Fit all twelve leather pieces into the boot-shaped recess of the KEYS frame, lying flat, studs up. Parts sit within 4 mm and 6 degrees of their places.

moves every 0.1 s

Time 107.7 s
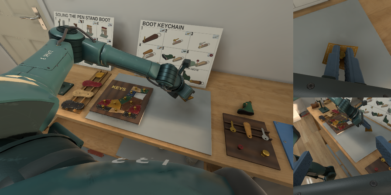C547 R586533259433536564568496573110e607529152 L541606355553576539561498421010e443544342 E532547

L447501513500482501500e462502492
L446501513500481501500e464498491
Re500500500 L446500513500481500500e464498489
L446501513500481500500e464501486
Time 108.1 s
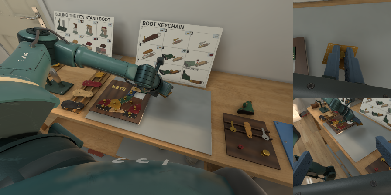C547 R586533259433536564568496573110e607529152 L518606361539576552581499441010e425544338 E532547

L446501513500481500500e467498485
L447503512500482501500
L455505511500485501500
L463509509500487500500
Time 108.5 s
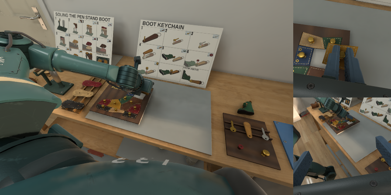C547 R586533259433536564568496573110e607529152 L496608366525576560593499463010e412544331 E532547

L476512506500491500500
L488512503500496500500
L495508501
hold
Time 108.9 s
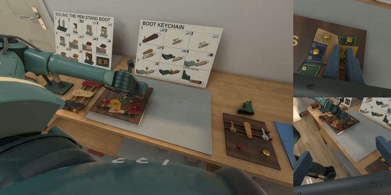C547 R586533259433536564568496573110e607529152 L491612367521576561595499469010e408545328 E532547

hold
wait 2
L501505500500500501500
L502509500
L501510499
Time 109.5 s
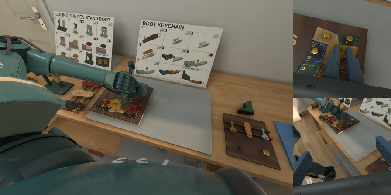C547 R586533259433536564568496573110e607529152 L492614367521576561595499469010e409546329 E532547

L500508500
L500507500
L500506500
L500504500
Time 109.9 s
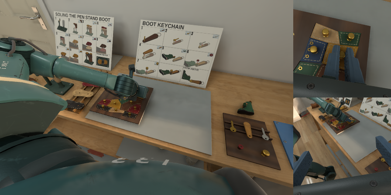C547 R586533259433536564568496573110e607529152 L492617367521576561595499469010e410547329 E532547

L500503500
hold
hold
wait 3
L500500500500500500515
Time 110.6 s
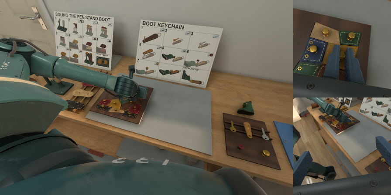C547 R586533259433536564568496573110e607529152 L492618367521576561595499469010e410547330 E532547

hold
hold
L500500500
L500496500
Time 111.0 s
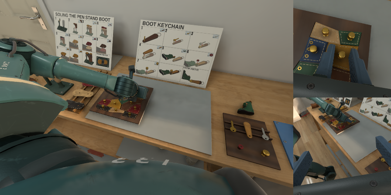C547 R586533259433536564568496573110e607529152 L492618367521576561595499469025e410547329 E532547

L500488500
L500478499
L499469499500501500500e493486496
L496462497500503500540
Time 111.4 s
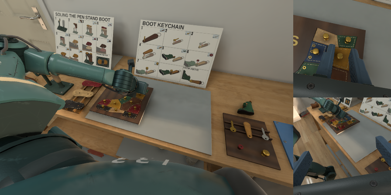C547 R586533259433536564568496573110e607529152 L491609366521576561595499468025e408544328 E532547

L493457495500506500540
L490455492500508500540
L487454490500510500540
L487458489500512500540
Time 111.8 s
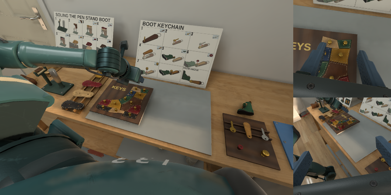C547 R586534259433536564568496573110e607529152 L487589363528576559590500457058e397539319 E532547

L488465490499511500540
L490473492499509500540
L493482495500506500534
L496489497500503500500
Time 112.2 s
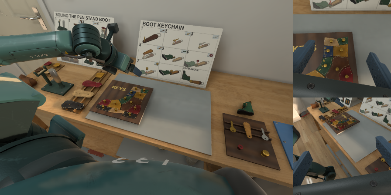C547 R586534259433536564568496573110e607529152 L482577359536576554583500445094e390538310 E532547

hold
hold
L500501500500500500500
hold
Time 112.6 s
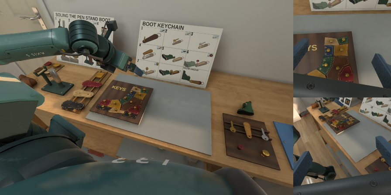C547 R586534259433536564568496573110e607529152 L482576359536576553583500444110e389538309 E532547

hold
hold
hold
hold
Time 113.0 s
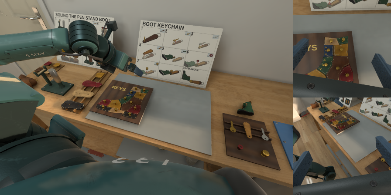C547 R586534259433536564568496573110e607529152 L482576359536576553583500444110e389538309 E532547

hold
hold
hold
hold
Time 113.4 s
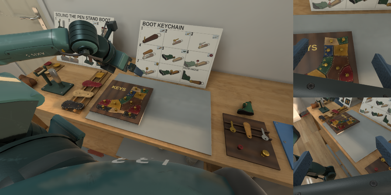C547 R586534259433536564568496573110e607529152 L482576359536576553583500444110e389538309 E532547

done
